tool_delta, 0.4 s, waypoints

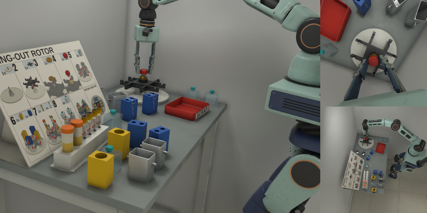R -40 339 1448, 0 100 0, -97 0 -26, 43. Base. Camera 468, 3 33 94, 100 -9 0

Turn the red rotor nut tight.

R500500500500500441481
